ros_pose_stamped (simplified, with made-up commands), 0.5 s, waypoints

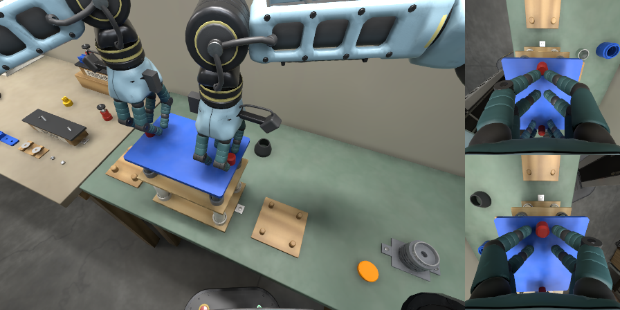R 373 9 228, -2 3 -100, -91 42 3, 29, tips 18 -24 131, 19 22 130, -19 22 131, -19 -22 131. L 439 147 250, 0 0 -100, 90 -43 0, 3, tips 19 9 131, 19 -10 131, -19 -10 131, -19 10 131. Base. Camera 128 -2 554, 60 -2 -80, -4 -100 0
right_pose: {position: {x: 0.3734, y: 0.0092, z: 0.2284}, orientation: {x: -0.540, y: 0.841, z: 0.019, w: 0.001}}
right_gripper: {position: 0.0291}
right_thumb: {thumb_x: 0.0182, thumb_y: -0.0237, thumb_z: 0.1307}
right_index: {index_x: 0.0186, index_y: 0.0216, index_z: 0.1301}
right_middle: {middle_x: -0.0186, middle_y: 0.0222, middle_z: 0.1306}
right_ring: {ring_x: -0.0186, ring_y: -0.0223, ring_z: 0.1309}
left_pose: {position: {x: 0.4388, y: 0.1468, z: 0.2505}, orientation: {x: 0.844, y: 0.536, z: 0.000, w: 0.001}}
left_gripper: {position: 0.0032}
left_thumb: {thumb_x: 0.0185, thumb_y: 0.0094, thumb_z: 0.1308}
left_index: {index_x: 0.0186, index_y: -0.0100, index_z: 0.1311}
left_middle: {middle_x: -0.0186, middle_y: -0.0097, middle_z: 0.1310}
left_ring: {ring_x: -0.0186, ring_y: 0.0097, ring_z: 0.1312}
base: {forward: 0.0000, left: 0.0000, turn_left: 0.000}

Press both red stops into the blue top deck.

right_pose: {position: {x: 0.3727, y: 0.0097, z: 0.2465}, orientation: {x: -0.540, y: 0.842, z: 0.013, w: 0.002}}
right_gripper: {position: 0.0308}
right_thumb: {thumb_x: 0.0183, thumb_y: -0.0235, thumb_z: 0.1305}
right_index: {index_x: 0.0186, index_y: 0.0233, index_z: 0.1305}
right_middle: {middle_x: -0.0186, middle_y: 0.0233, middle_z: 0.1308}
right_ring: {ring_x: -0.0186, ring_y: -0.0229, ring_z: 0.1312}
left_pose: {position: {x: 0.4386, y: 0.1469, z: 0.2505}, orientation: {x: 0.844, y: 0.536, z: 0.000, w: 0.001}}
left_gripper: {position: 0.0029}
left_thumb: {thumb_x: 0.0185, thumb_y: 0.0099, thumb_z: 0.1312}
left_index: {index_x: 0.0186, index_y: -0.0096, index_z: 0.1310}
left_middle: {middle_x: -0.0186, middle_y: -0.0097, middle_z: 0.1314}
left_ring: {ring_x: -0.0186, ring_y: 0.0097, ring_z: 0.1314}
base: {forward: 0.0000, left: -0.0002, turn_left: 0.000}
